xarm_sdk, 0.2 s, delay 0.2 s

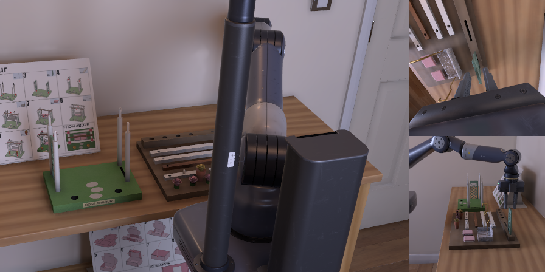R 676 -269 174, 0 0 -100, 100 1 0, 30. Base. Camera -956 584 1021, 80 -34 -49, -35 -93 8
arm.set_servo_cartesian([676.4, -268.6, 173.7, -179.9, 0.1, 90.8])
arm.set_gripper_position(230)
base.move(0.0, 0.0, 0.0)

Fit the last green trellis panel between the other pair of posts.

arm.set_servo_cartesian([677.3, -268.1, 153.6, -179.9, 0.1, 90.8])
base.move(0.2, -0.1, 0.0)
